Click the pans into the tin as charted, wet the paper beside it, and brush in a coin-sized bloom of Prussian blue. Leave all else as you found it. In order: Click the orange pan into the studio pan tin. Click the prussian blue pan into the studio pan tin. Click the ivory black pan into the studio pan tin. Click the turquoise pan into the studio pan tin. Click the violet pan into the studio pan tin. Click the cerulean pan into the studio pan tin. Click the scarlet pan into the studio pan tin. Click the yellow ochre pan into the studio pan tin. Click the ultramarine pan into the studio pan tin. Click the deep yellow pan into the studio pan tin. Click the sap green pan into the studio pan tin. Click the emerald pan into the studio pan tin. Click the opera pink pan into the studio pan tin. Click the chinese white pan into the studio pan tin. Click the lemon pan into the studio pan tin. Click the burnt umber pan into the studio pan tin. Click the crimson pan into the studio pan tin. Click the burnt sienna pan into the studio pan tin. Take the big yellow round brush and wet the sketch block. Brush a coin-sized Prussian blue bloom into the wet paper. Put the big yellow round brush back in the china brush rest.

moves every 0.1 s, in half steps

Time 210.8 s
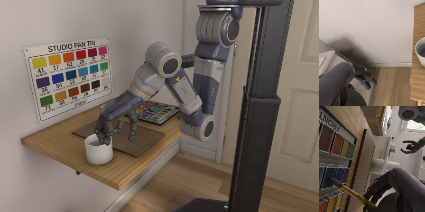C522 R478600524420557481524500403007t515535625i524556625m505557625r490543556l478542551e580564590 L474579388500600500599500513044t515483624i524424625m507423626r490460566l479461559e531587424

R504500498e492486515
R492500506e484490512
R485498511
R486498509
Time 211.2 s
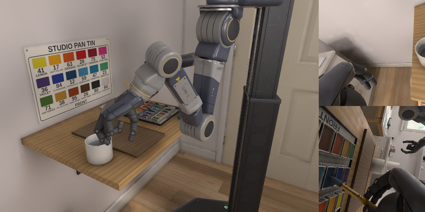C522 R477600524420557481524500403007t515535625i524556625m505557625r490543556l478542551e578562593 L474579388500600500599500513044t515483624i524424625m507423626r490460566l479461559e531587424

R499498501
R512500492
R521500489
R519500490
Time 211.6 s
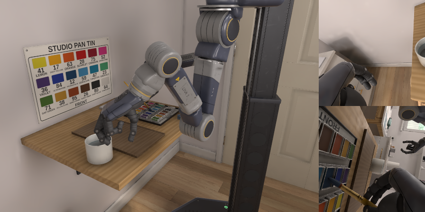C522 R478601524420557481523500403007t515535625i524556625m505557625r490543556l478542551e579562593 L474579388500600500599500513044t515483624i524424625m507423626r490460566l479461559e531587424

R504498498
R489498506
R484500510
R488500508
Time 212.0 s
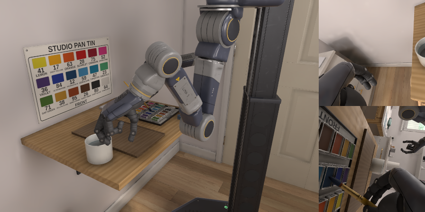C522 R477601524420557481524500403007t515535625i524556625m505557625r490543556l478542551e578563592 L474579388500600500599500513044t515483624i524424625m507423626r490460566l479461559e531587424

R500498500
R514498493
R519498490
R516500490
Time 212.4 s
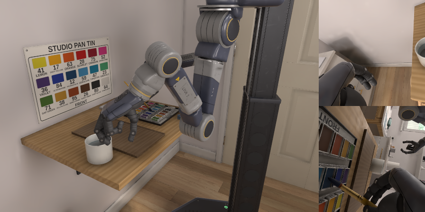C522 R478600524420557481524500403007t515535625i524556625m505557625r490543556l478542551e579562592 L474579388500600500599500513044t515483624i524424625m507423626r490460566l479461559e531587424

R504500498
R492500506
R485500511
R486498509
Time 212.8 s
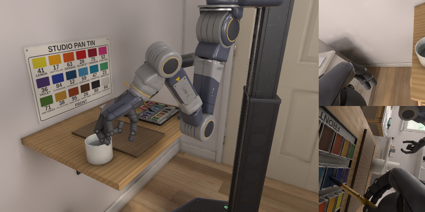C522 R477601524420557481524500403007t515535625i524556625m505557625r490543556l478542551e578563592 L474579388500600500599500513044t515483624i524424625m507423626r490460566l479461559e531587424

R499498501
R512500492
R521500489
R519498490
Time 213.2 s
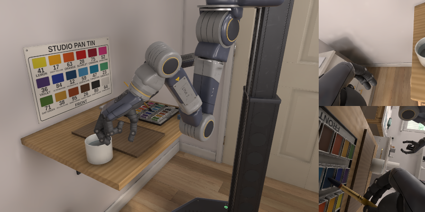C522 R479601523420557481524500403007t515535625i524556625m505557625r490543556l478542551e579563592 L474579388500600500599500513044t515483624i524424625m507423626r490460566l479461559e531587424

R504498498
R489500506
R484500510
R486498509
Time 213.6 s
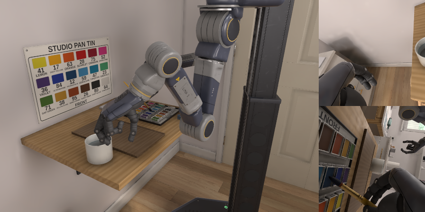C522 R477601524420557481524500403007t515535625i524556625m505557625r490543556l478542551e578563592 L474579388500600500599500513044t515483624i524424625m507423626r490460566l479461559e531587424

R501498501
R514498493
R519500490
R518500489
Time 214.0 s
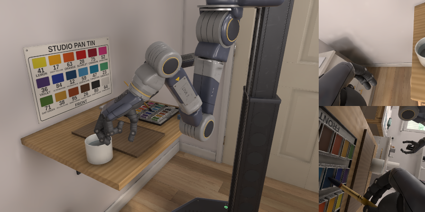C522 R479601524420557481524500403007t515535625i524556625m505557625r490543556l478542551e579563592 L474579388500600500599500513044t515483624i524424625m507423626r490460566l479461559e531587424

R504498498
R492498506
R492490506
R496478502t501514495i498492497m500494497
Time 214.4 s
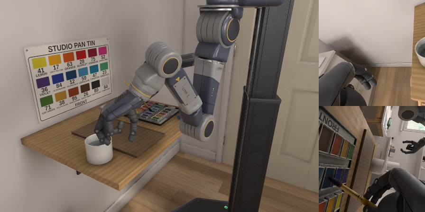C522 R478600524420557481524500403007t515535625i524556625m505557625r490543556l478542551e579563592 L474579388500600500599500513044t515483624i524424625m507423626r490460566l479461559e531587424

R492464506e485486516
R481460515e477484520
R458474532e465498509
R435492549e456516496
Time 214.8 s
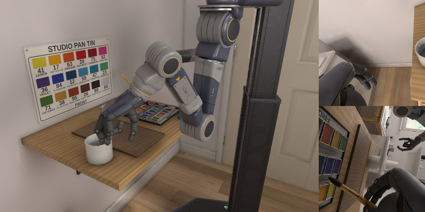C522 R473593528420557481524500403007t515535624i523556625m506557625r490543556l478542551e574561595 L474579388500600500599500513044t515483624i524424625m507423626r490460566l479461559e531587424

R427500556e447514496
R426502557e441502504
R427500556e438496507
R428500557e438492507
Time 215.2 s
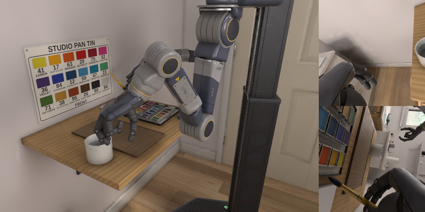C522 R458593539421558480524499403007t515535624i523556625m506557625r490543556l478542551e561562595 L474579388500600500599500513044t515483624i524424625m507423626r490460566l479461559e531587424

R428500557e435488504
R428502554e435486501
R436502548e442486499
R450506539e452488497
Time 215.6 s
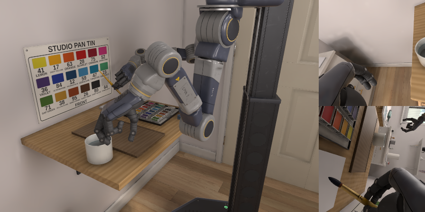C522 R440594552421557480524499403007t515535624i523556625m506557625r490543556l478542551e547559596 L474579388500600500599500513044t515483624i524424625m507423626r490460566l479461559e531587424

R472512523
R492516509
R501510501
hold
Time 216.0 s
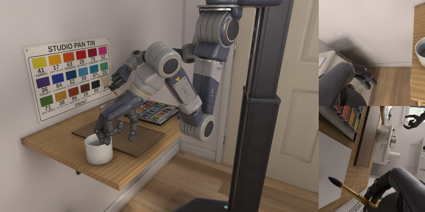C522 R436597555420557480524500403007t515535624i523556625m506557625r490543556l478542551e544559595 L474579388500600500599500513044t515483624i524424625m507423626r490460566l479461559e531587424

hold
hold
R500512500
R500524500
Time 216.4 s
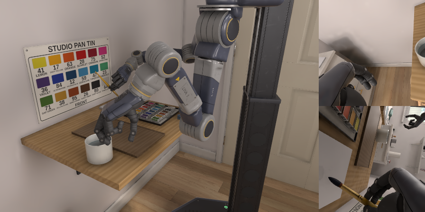C522 R436598555420557481524500403007t515535624i523556625m506557625r490543556l478542551e544559594 L474579388500600500599500513044t515483624i524424625m507423626r490460566l479461559e531587424

R503526500
R503520500
R506510500
R507502501
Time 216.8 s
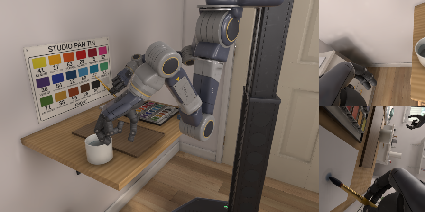C522 R436602555420557480524500403007t514535624i523556625m506557625r490543556l478542551e544561593 L474579388500600500599500513044t515483624i524424625m507423626r490460566l479461559e531587424

R504500504
R500498506
R495498503
R494498500
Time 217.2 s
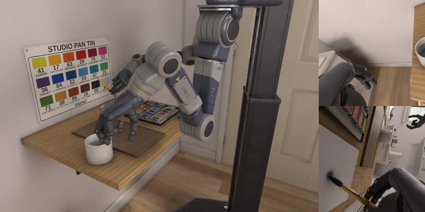C522 R436602556420557481524500403007t514535624i523556625m506557625r490543556l478542551e543561593 L474579388500600500599500513044t515483624i524424625m507423626r490460566l479461559e531587424

R497498495
R499498492
R504498490
R507500493
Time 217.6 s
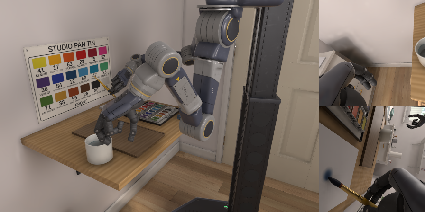C522 R435602555420557480524500403007t514535624i523556625m506557625r490543556l478542551e543561593 L474579388500600500599500513044t515483624i524424625m507423626r490460566l479461559e531587424

R508500497
R508500499
R507498504
R505498507e499492507
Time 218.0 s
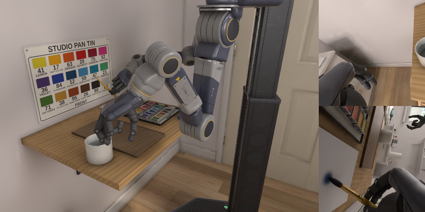C522 R436602555420557481524500403007t514535624i523556625m506557625r490543556l478542551e544562593 L474579388500600500599500513044t515483624i524424625m507423626r490460566l479461559e531587424

R501498508e495492506
R498498509
R496498502
R496498499
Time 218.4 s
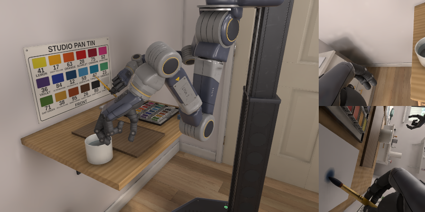C522 R436602556420557481524500403007t514535624i523556625m506557625r490543556l478542551e543561593 L474579388500600500599500513044t515483624i524424625m507423626r490460566l479461559e531587424

R497498495
R499498492
R502500491
R507500493
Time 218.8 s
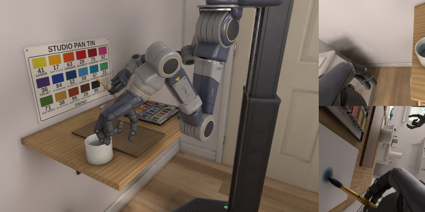C522 R435602555420557481524500403007t514535624i523556625m506557625r490543556l478542551e543561593 L474579388500600500599500513044t515483624i524424625m507423626r490460566l479461559e531587424

R508498497
R508496499
R504490501
R499480504
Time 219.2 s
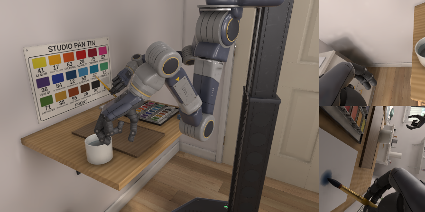C522 R436602555420557481524500403007t514535624i523556625m506557625r490543556l478542551e544561593 L474579388500600500599500513044t515483624i524424625m507423626r490460566l479461559e531587424

R499470504
R501466501
R501472501
R503480500
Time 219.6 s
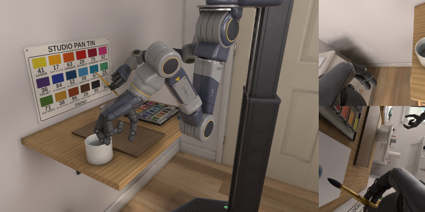C522 R436595555420557481524500403007t514535624i523556625m506557625r490543556l478542551e544559595 L474579388500600500599500513044t515483624i524424625m507423626r490460566l479461559e531587424

hold
hold
hold
R501498499
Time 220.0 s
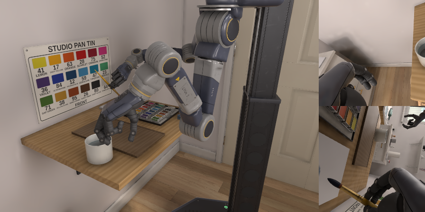C522 R436594555420557481523500403007t514535624i523556625m506557625r490543556l478542551e544559595 L474579388500600500599500513044t515483624i524424625m507423626r490460566l479461559e531587424

R501496499
R503488500e498488509
R507480498501498499500
R525480493502494491500
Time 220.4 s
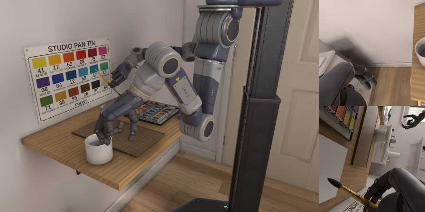C522 R436593555420557480524500403007t514535624i523556625m506557625r490543556l478542551e544557597 L474579388500600500599500513044t515483624i524424625m507423626r490460566l479461559e531587424

R547488483503488484500
R568500475506482478500
R582510471508478475500e513474519
R587514468511478472500e511470521
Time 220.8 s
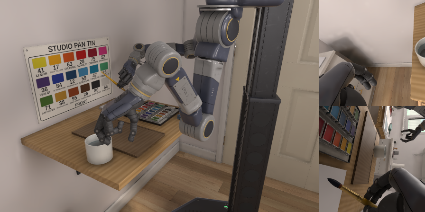C522 R450593550433570474536500407007t514535624i523556625m506557625r490543556l478542551e547552600 L474579388500600500599500513044t515483624i524424625m507423626r490460566l479461559e531587424

R590516465511478472500e508474518
R593518465513478474500e508478515
R593518465513478474500e505478512
R593518465514478475500e502480510
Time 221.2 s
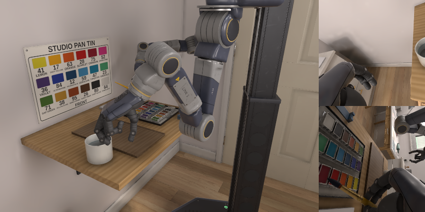C522 R471597543453584472551500414007t514535624i523556625m506557625r490543556l478542551e549547604 L474579388500600500599500513044t515483624i524424625m507423626r490460566l479461559e531587424

R593518465516478476500e498480509
R594518466516478476500e496482507
R593520467516480476500e492484506
R593520467516480479500e489486504
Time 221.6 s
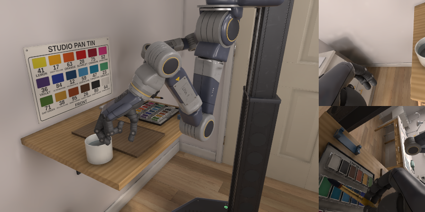C522 R492602535473593477564500423007t514535624i523556625m506557625r490543556l478542551e549543606 L474579388500600500599500513044t515483624i524424625m507423626r490460566l479461559e531587424

R594520466517480481500e485488502
R596520467519480482500e482492500
R596520470519480482500e476494497
R597522471519480482500e470496495
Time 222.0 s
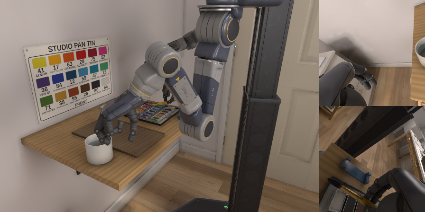C522 R513607529489599488575500433007t514535624i523556625m506557625r490543556l478542551e546541606 L474579388500600500599500513044t515483624i524424625m507423626r490460566l479461559e531587424

R596522473517482483500e468500491
R584516478512488489500
R570512484507494495500
R545514492
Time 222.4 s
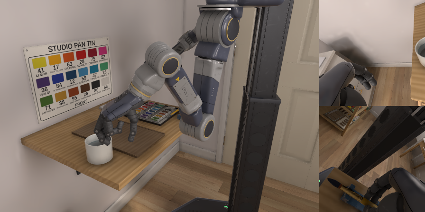C522 R532611525498600497581500441007t514535624i523556625m506557625r490543556l478542551e542542605 L474579388500600500599500513044t515483624i524424625m507423626r490460566l479461559e531587424

R521518497
R508522499
R503522500
R500518500
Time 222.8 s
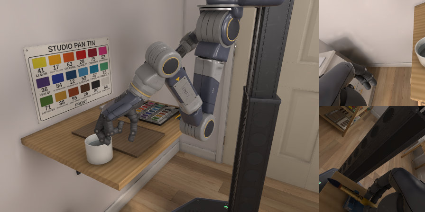C522 R534616524498600497581500441007t514535624i523556625m506557625r490543556l478542551e544544604 L474579388500600500599500513044t515483624i524424625m507423626r490460566l479461559e531587424

R501512499
R503506500
hold
hold
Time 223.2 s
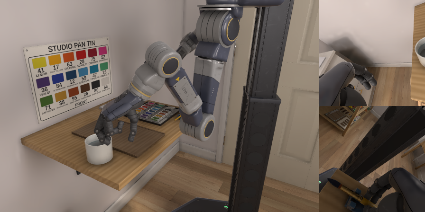C522 R534617524498600497581500441007t514535624i523556625m506557625r490543556l478542551e544545604 L474579388500600500599500513044t515483624i524424625m507423626r490460566l479461559e531587424

hold
R501500499t501507498i499496499m500497499
Rt501500500i500499500m500499500
Rt500498500i500501500m500502500
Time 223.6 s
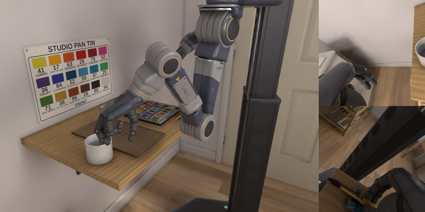C522 R534617524498600497581500441008t514534624i523557626m506557625r490543556l478542551e544545604 L474579388500600500599500513044t515483624i524424625m507423626r490460566l479461559e531587424

Rt500498500i500503500m500503500
Rt500497500i500504500m500504500
Rt500493500i500509500m500508500r500499502l500499501
Rt500493500i500510500m500509500r501496503l501498505
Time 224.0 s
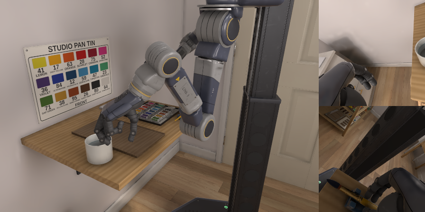C522 R534617524498600497581500441017t514530625i523561626m506562625r490543556l478542551e544545604 L474579388500600500599500513044t515483624i524424625m507423626r490460566l479461559e531587424

Rr500499505l500499503
Rt501498500i501504500r500499503l501499505
Rr500501505l501499504
hold
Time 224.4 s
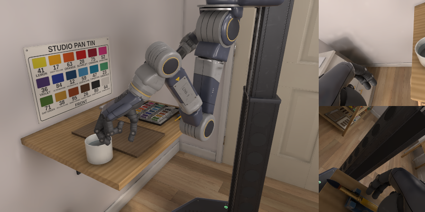C522 R534617524498600497581500441029t515525624i524569626m506569625r490541561l479540557e544545604 L474579388500600500599500513044t515483624i524424625m507423626r490460566l479461559e531587424

Rr500501503l500499502
R501494501r500500502l500500501
R501482501500498500500l500500501
R503464500
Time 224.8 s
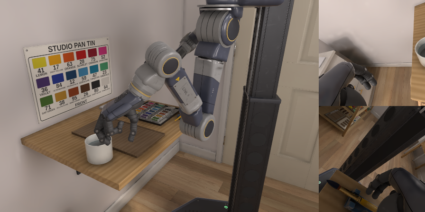C522 R534616524498600497581500441029t515525625i524569626m506569625r490541565l479539559e544544604 L474579388500600500599500513044t515483624i524424625m507423626r490460566l479461559e531587424

R503444497501498499500r500499501
R514428491503498497500
R533418478504496498500
R546424472504496498500e470484498
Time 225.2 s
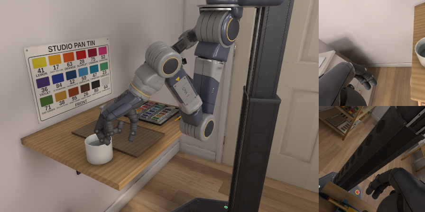C522 R538601522499600499582500443029t515525625i524569626m506569625r490540566l479539560e541540605 L474579388500600500599500513044t515483624i524424625m507423626r490460566l479461559e531587424

R551440470e467488492
R544458475501498499500e471498490
R532472482501498499500
R516484490
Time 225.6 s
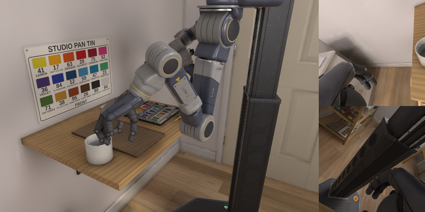C522 R546591517500600500583500445029t515525625i524569626m506569625r490540566l479539560e534539603 L474579388500600500599500513044t515483624i524424625m507423626r490460566l479461559e531587424

R507494495
hold
R503500500
hold
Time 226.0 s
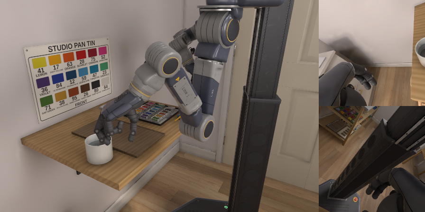C522 R547590516500600501583500445029t515525625i524569626m506569625r490540566l479539560e534539603 L474579388500600500599500513044t515483624i524424625m507423626r490460566l479461559e531587424

hold
hold
hold
hold
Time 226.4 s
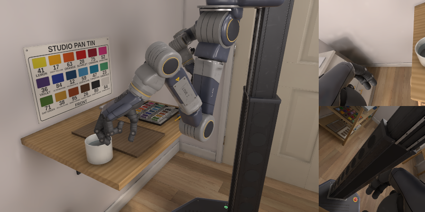C522 R547590516500600500583500445029t515525625i524569626m506569625r490540566l479539560e534539603 L474579388500600500599500513044t515483624i524424625m507423626r490460566l479461559e531587424

hold
hold
hold
hold
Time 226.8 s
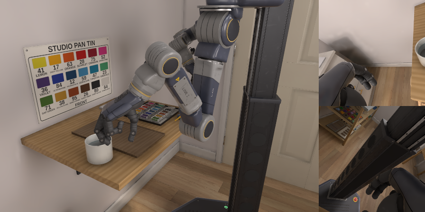C522 R547590516500600500583500445029t515525625i524569626m506569625r490540566l479539560e534539603 L474579388500600500599500513044t515483624i524424625m507423626r490460566l479461559e531587424

hold
hold
hold
hold
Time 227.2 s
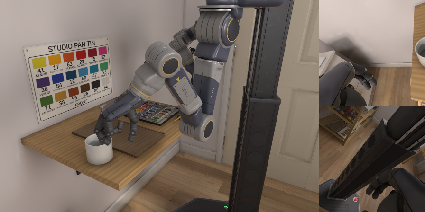C522 R547590516500600500583500445029t515525625i524569626m506569625r490540566l479539560e534539603 L474579388500600500599500513044t515483624i524424625m507423626r490460566l479461559e531587424

done
